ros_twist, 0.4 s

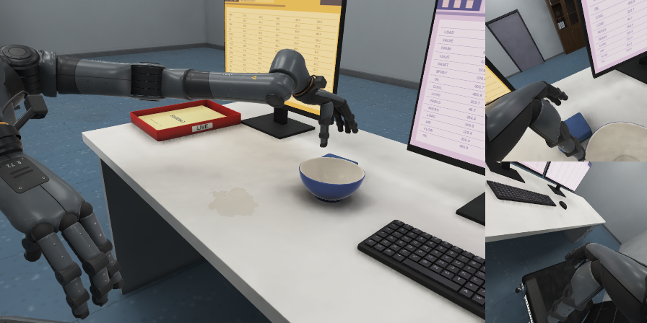R 480 -279 166, 0 0 -100, 94 -34 0, 96, tips 17 -13 122, 29 106 123, 6 107 125, -18 107 121. L 834 344 116, 28 -11 -95, -67 -73 -11, 93, tips 17 8 123, 29 -102 125, 6 -102 125, -18 -102 121. Camera 716 -587 447, -12 90 -41, 99 14 0

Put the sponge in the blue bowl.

right_twist: {linear: {x: 0.000, y: 0.000, z: 0.000}, angular: {x: 0.00, y: 0.00, z: 0.00}}
right_gripper: {position: 0.096}
right_thumb: {thumb_x: 0.000, thumb_y: 0.000, thumb_z: 0.000}
right_index: {index_x: 0.000, index_y: 0.000, index_z: 0.000}
right_middle: {middle_x: 0.000, middle_y: 0.000, middle_z: 0.000}
right_ring: {ring_x: 0.000, ring_y: 0.000, ring_z: 0.000}
left_twist: {linear: {x: 0.010, y: 0.044, z: -0.032}, angular: {x: 0.00, y: 0.00, z: 0.00}}
left_gripper: {position: 0.093}
left_thumb: {thumb_x: 0.000, thumb_y: 0.000, thumb_z: 0.000}
left_index: {index_x: 0.000, index_y: 0.000, index_z: 0.000}
left_middle: {middle_x: 0.000, middle_y: 0.000, middle_z: 0.000}
left_ring: {ring_x: 0.000, ring_y: 0.000, ring_z: 0.000}
